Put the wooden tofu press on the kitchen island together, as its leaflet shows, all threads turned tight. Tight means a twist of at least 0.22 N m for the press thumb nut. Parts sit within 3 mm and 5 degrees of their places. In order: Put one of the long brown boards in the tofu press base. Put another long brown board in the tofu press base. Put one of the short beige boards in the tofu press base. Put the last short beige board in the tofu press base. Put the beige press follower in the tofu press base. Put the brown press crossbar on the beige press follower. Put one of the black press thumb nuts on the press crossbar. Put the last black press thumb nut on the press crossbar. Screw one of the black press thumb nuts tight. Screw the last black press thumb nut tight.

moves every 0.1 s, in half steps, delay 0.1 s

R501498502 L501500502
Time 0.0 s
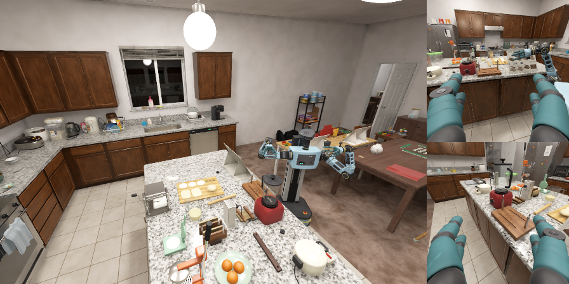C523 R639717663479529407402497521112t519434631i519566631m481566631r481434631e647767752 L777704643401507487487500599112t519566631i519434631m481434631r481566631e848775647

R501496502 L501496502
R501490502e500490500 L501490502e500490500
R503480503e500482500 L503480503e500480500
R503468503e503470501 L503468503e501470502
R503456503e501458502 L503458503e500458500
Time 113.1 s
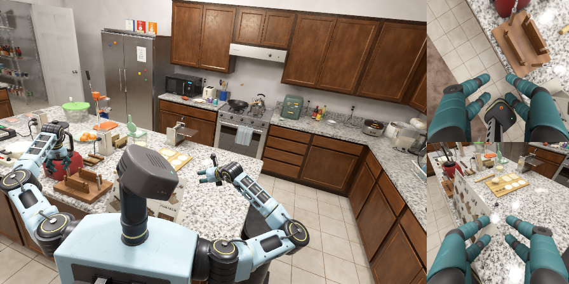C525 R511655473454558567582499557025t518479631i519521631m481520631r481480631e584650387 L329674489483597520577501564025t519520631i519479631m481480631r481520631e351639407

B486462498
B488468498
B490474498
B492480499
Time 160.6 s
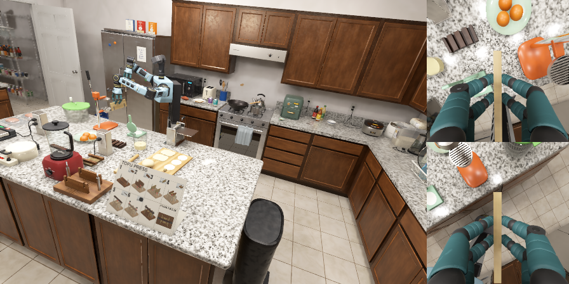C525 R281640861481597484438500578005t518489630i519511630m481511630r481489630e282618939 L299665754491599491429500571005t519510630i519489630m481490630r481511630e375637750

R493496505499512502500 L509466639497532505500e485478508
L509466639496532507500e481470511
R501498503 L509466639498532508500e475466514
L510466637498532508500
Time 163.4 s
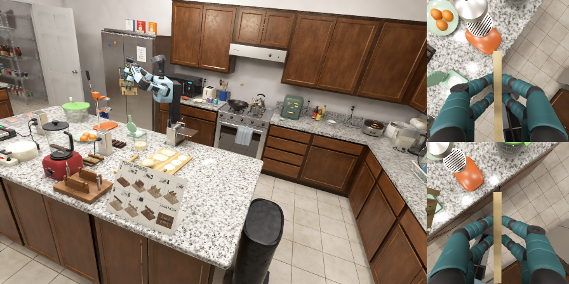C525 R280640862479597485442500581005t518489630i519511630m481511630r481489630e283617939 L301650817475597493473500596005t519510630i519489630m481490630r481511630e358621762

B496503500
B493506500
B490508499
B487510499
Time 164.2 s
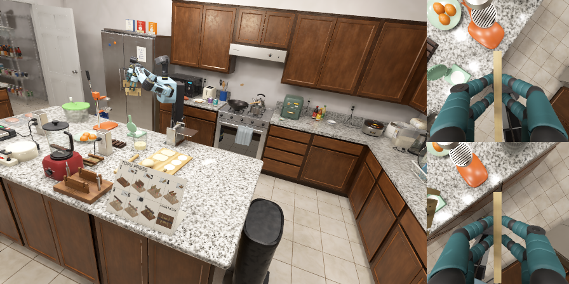C525 R291640860479597485442500581005t518489630i519511630m481511630r481489630e293617937 L313649815475597493473500596005t519510630i519489630m481490630r481511630e368621760

L504498500 B473521499
B471523499
B468525499
B465527499
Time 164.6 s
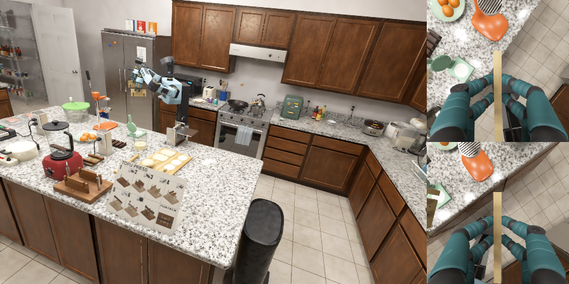C525 R306640857479597485442500582005t518489630i519511630m481511630r481489630e308617935 L327649812475597493474500596005t519510630i519489630m481490630r481511630e381621757

B463529499
B461532498
B458533498
B456534498
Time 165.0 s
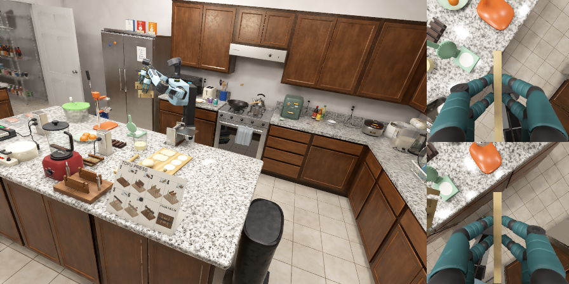C525 R326640852479597485443500582005t518489630i519511630m481511630r481489630e328617930 L348649807475597493474500597005t519510630i519489630m481490630r481511630e401621753

B454536498
B452538498
B451539498
B449540498
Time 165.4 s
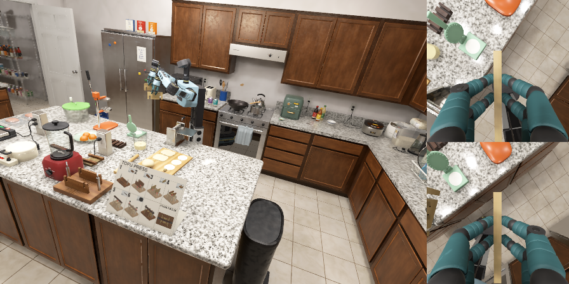C525 R351640847479597485443500582005t518489630i519511630m481511630r481489630e353617925 L372649802475597493475500597005t519510630i519489630m481490630r481511630e425621747

B447541498
B446542498
B445544498
B444545498
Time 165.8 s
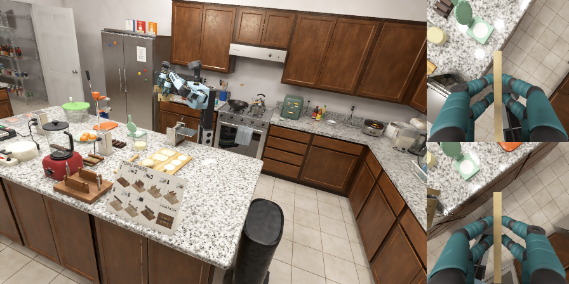C525 R380640841479597485444500583005t518489630i519511630m481511630r481489630e381617919 L400649796475597493475500597005t519510630i519489630m481490630r481511630e452621741

B443545498
B442546498
B441547498
B440547498
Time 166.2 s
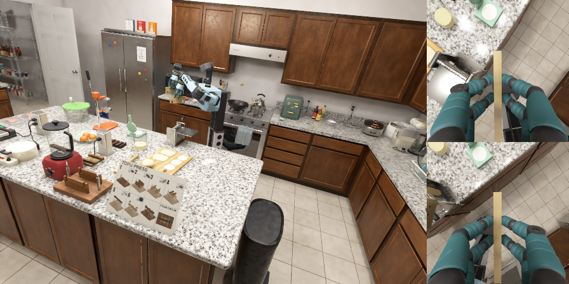C525 R410640834479597485444500583005t518489630i519511630m481511630r481489630e412617912 L431649788475597494476500597005t519510630i519489630m481490630r481511630e482621733

B440547498
B440547497
B440547497
B439548498
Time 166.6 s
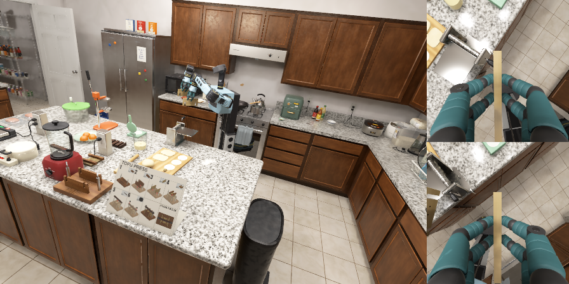C525 R443640827478597486445500583005t518489630i519511630m481511630r481489630e444617905 L463649781475597494477500597005t519510630i519489630m481490630r481511630e513621725

B440548498
B440547498
Lt500481491m500532478 B441546498
B441546497
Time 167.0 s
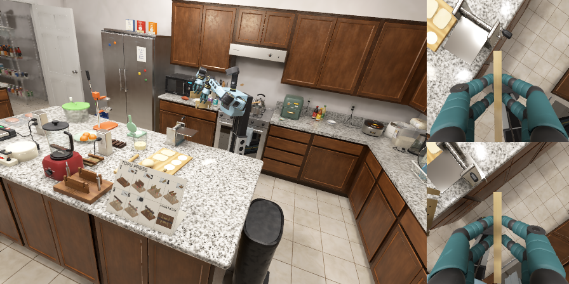C525 R475640819478597486445500584005t518489630i519511630m481511630r481489630e477617897 L495649773475597494477500597005t519510630i519489630m481490630r481511630e544621717

B442546497
B443545498
Lt500482491i500531481m500531479 B444544498
B445544498
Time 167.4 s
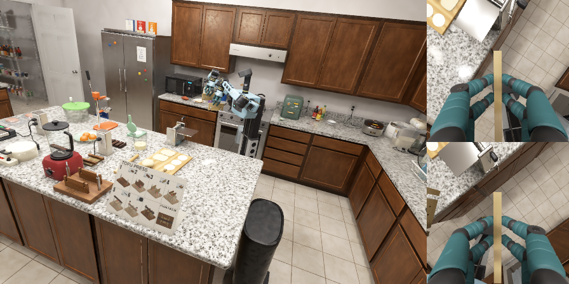C525 R505640811478597486446500584005t518489630i519511630m481511630r481489630e509617890 L525649765475597494478500598005t519511630i519489630m481490630r481511630e575621709

Li500530481r500470481 B446543498
B448541498
B449540498
B451539498
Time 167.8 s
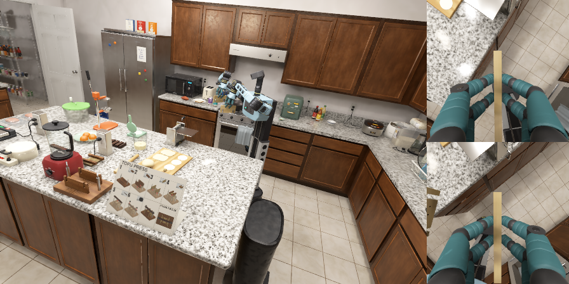C525 R534640804478597486446500584005t518489630i519511630m481511630r481489630e538617882 L553649758475597494478500598005t519511630i519489630m481490630r481511630e603621701

B453537498
B455535498
B456534498
B458533499
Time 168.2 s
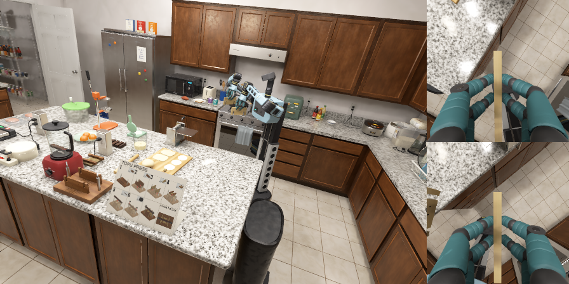C525 R559640798478597486447500585005t518489630i519511630m481511630r481489630e563617876 L577649751475597495479500598005t519511630i519489630m481490630r481511630e627621695

B461531499
B464529499
B466527498
B468525498
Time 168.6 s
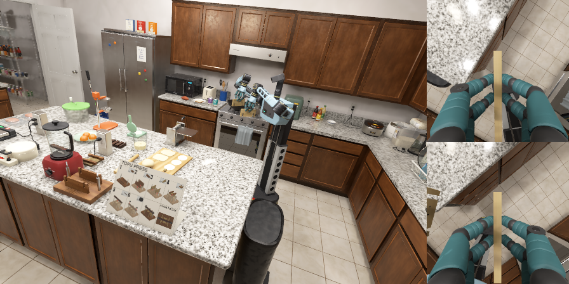C525 R581640791478597486447500585005t518489630i519511630m481511630r481489630e589617869 L600649745475597495479500598005t519511630i519489630m481490630r481511630e652621687

B471523499
B473521499
B476518499
B479516499
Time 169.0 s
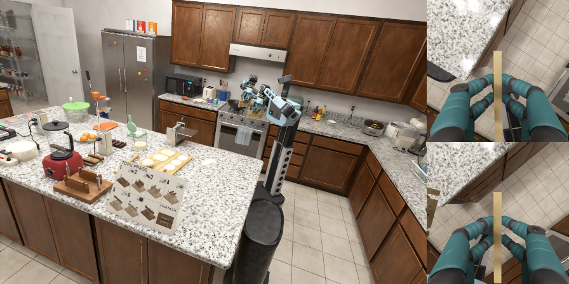C525 R596640788478597486448500585005t518489630i519511630m481511630r481489630e604617865 L614649741475597495480500598005t519511630i519489630m481490630r481511630e666621683

B482514500
B485512500
B488510499
B490508499
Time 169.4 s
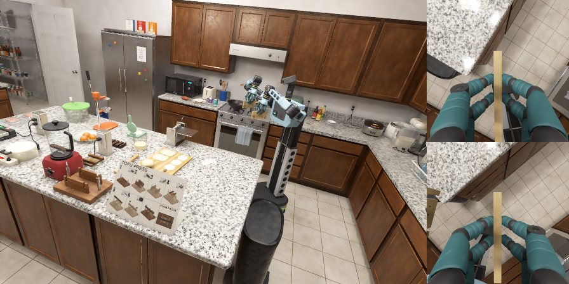C525 R603640786478597486448500585005t518489630i519511630m481511630r481489630e611617863 L622649739475597495480500598005t519511630i519489630m481490630r481511630e673621681

B493505500
B496503500
hold
B499503498
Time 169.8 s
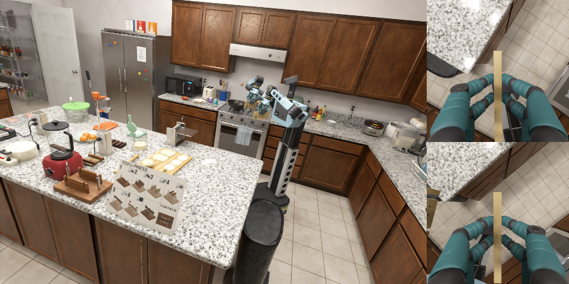C525 R606640785478597486448500585005t518489630i519511630m481511630r481489630e615617862 L625649738475597495480500598005t519511630i519489630m481490630r481511630e676621680

B498507497
B497511495
B496515493
B495519491
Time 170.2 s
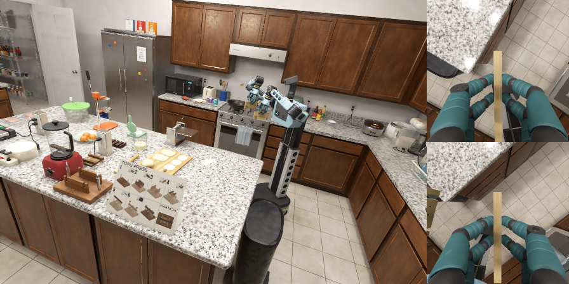C525 R608640784478597486449500586005t518489630i519511630m481511630r481489630e617617861 L626650737475597495481500598005t519511630i519489630m481490630r481511630e677621678

B493522489
B492526487
B491530485
B491533483
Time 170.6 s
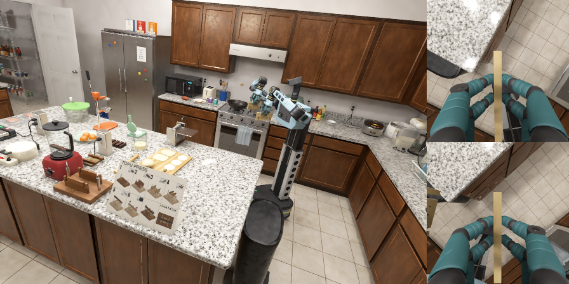C525 R615640778477597487452500588005t518489630i519511630m481511630r481489630e628617854 L631649731475597496485500599005t519511630i519489630m481490630r481511630e680621669

B490536482
B488540480
B487544479
B487547477
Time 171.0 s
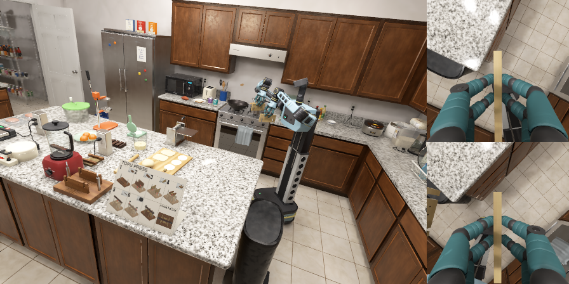C525 R625640770477597489458500591005t518489630i519511630m481511630r481489630e643617845 L638649721474597497491500600005t519511630i519489630m481490630r481511630e684621657

B486549476
B485552474
B485555473
B484557472
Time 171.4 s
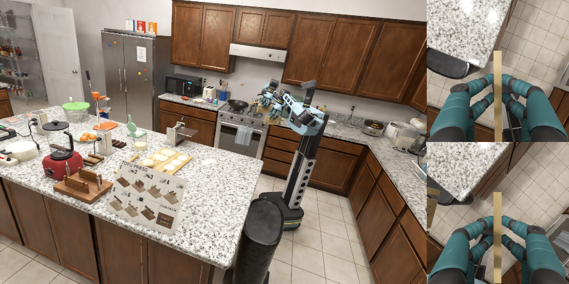C525 R636640759476597490464500593005t518489630i519511630m481511630r481489630e656617835 L646649710474597499498500600005t519511630i519489630m481490630r481511630e687621646

B483559471
B483562469
B483564468
B482566468
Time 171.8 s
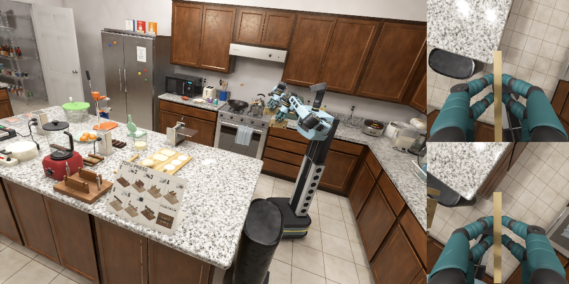C525 R650640744475597493472500596005t518489630i519511630m481511630r481489630e676617819 L655649695474597501507500600005t519511630i519489630m481490630r481511630e689621627

B481567467
B481568466
B481569466
B481571466
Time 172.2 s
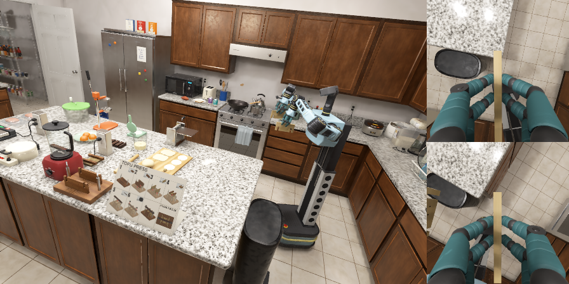C525 R663640726475597495482500598005t518489630i519511630m481511630r481489630e696617798 L663649676475597504517500599005t519511630i519489630m481490630r481511630e691621606

B480572465
B480572464
B480572464
B481572465
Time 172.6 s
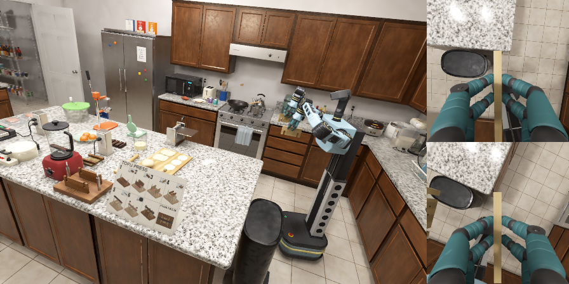C525 R675640705474597498493500600005t518489630i519511630m481511630r481489630e716617773 L670649656475597507527500596005t519511630i519489630m481490630r481511630e690621583

B480572465
B480572465
B481571465
B481571465
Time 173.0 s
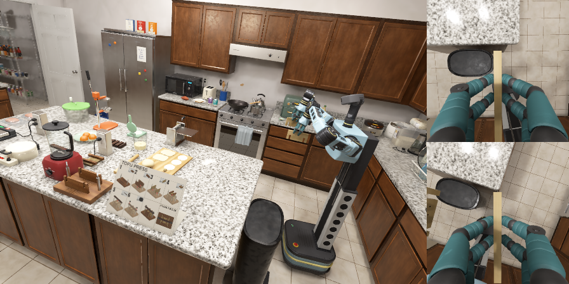C525 R686640680474597501505500600005t518489630i519511630m481511630r481489630e736617740 L675649632476597510538500592005t519511630i519489630m481490630r481511630e685621554

Rt500517492i500473483m500471481r500528482 B481570465
B481568466
B482567467
B482565468
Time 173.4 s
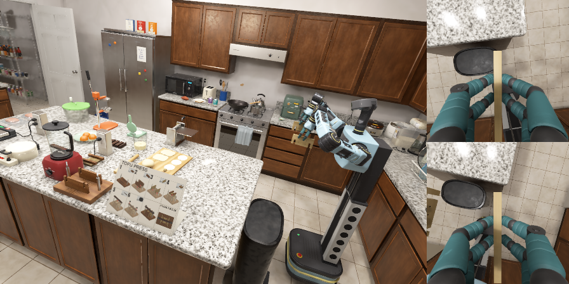C525 R692640661474597503514500599005t518489630i519511630m481511630r481489630e746617719 L677649614477597512547500588005t519511630i519489630m481490630r481511630e681621538

B482563469
B483562470
B483560471
B484557472
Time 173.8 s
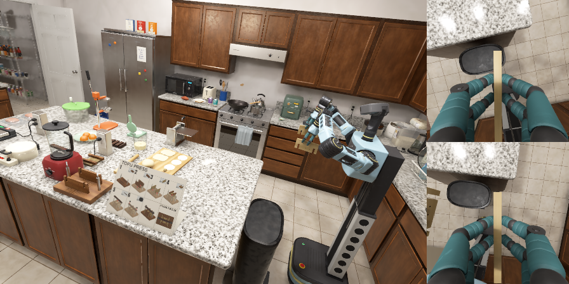C525 R696640641475597506523500597005t518489630i519511630m481511630r481489630e756617693 L677649595478597514555500584005t519511630i519489630m481490630r481511630e674621519

B485554473
B486552474
B486549476
B486546477
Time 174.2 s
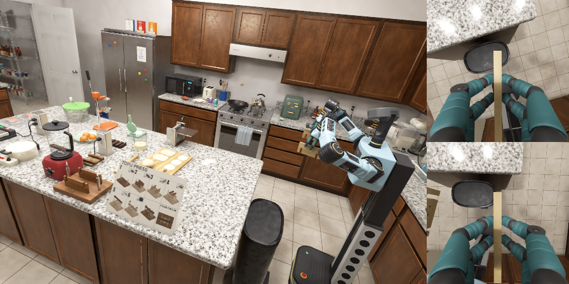C525 R699640621475597508531500595005t518489630i519511630m481511630r481489630e763617664 L675649577480597516562500578005t519511630i519489630m481490630r481511630e664621500

B487543479
B489540480
B490537482
B490533484
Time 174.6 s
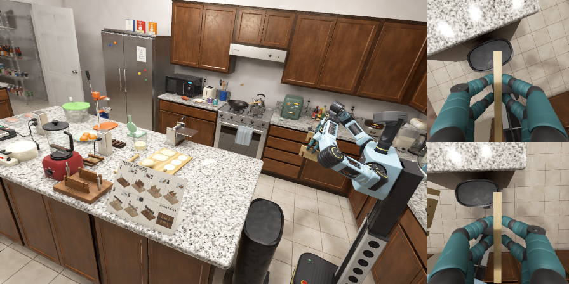C525 R700639609476597509536500593005t518489630i519511630m481511630r481489630e766617651 L674649566481597517566500575005t519511630i519489630m481490630r481511630e659621491

B491529486
B493526487
B494522489
B494518491
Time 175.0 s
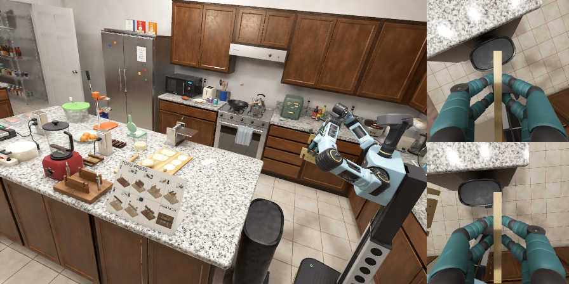C525 R699640599476597510540500591005t518489630i519511630m481511630r481489630e768617638 L672649558481597518569500572005t519511630i519489630m481490630r481511630e654621483

B495514493
B497511494
B498507496
hold
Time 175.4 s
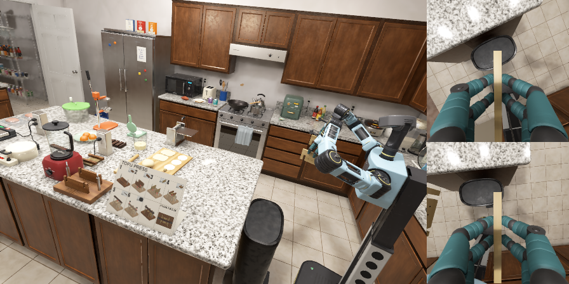C525 R699640595476597511542500591005t518489630i519511630m481511630r481489630e769617631 L671649554482597518571500571005t519511630i519489630m481490630r481511630e651621479

B500502499
B499505498
B497508496
B496512494
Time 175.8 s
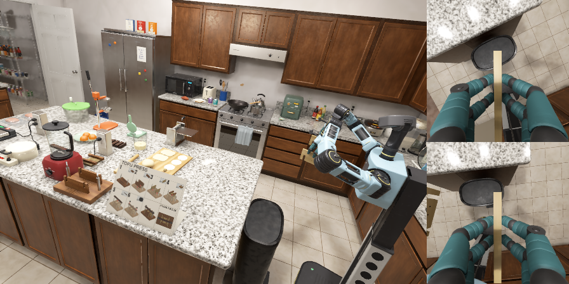C525 R699640595477597511543500590005t518489630i519511630m481511630r481489630e769617629 L671650554482597518571500570005t519511630i519489630m481490630r481511630e650621478

Lt500483492r500469480 B496516492
B495520490
B493524489
B492527487
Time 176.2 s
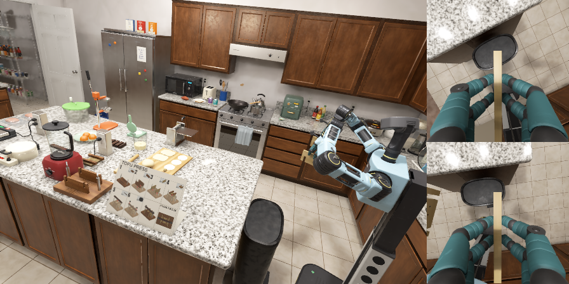C525 R699640588477597512545500589005t518489630i519511630m481511630r481489630e769617623 L669649548482597519573500568006t519511630i519489630m481490630r481511630e647621474

B492530485
B491534483
B490537482
B489540480
